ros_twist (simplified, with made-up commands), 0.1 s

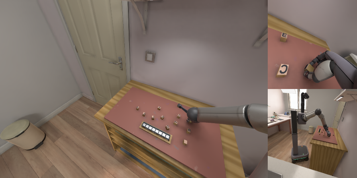R 478 -375 882, 16 6 -99, 36 -93 0, 12, tips 13 22 104, 13 57 105, 6 37 56, -8 35 50. Base. Head 0 40. Camera 135 -3 1442, 77 0 -64, 0 -100 0

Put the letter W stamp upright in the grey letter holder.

twist: {linear: {x: 0.011, y: 0.002, z: -0.005}, angular: {x: -0.44, y: 1.12, z: 0.00}}
gripper: {position: 0.017}
thumb: {thumb_x: 0.000, thumb_y: 0.000, thumb_z: 0.000}
index: {index_x: 0.000, index_y: 0.000, index_z: 0.000}
middle: {middle_x: 0.000, middle_y: -0.005, middle_z: 0.024}
ring: {ring_x: 0.000, ring_y: -0.005, ring_z: 0.015}
cmd_vel: {linear: {x: 0.000, y: 0.000}, angular: {z: 0.00}}
head: {pan: 0.00, tilt: 0.00}
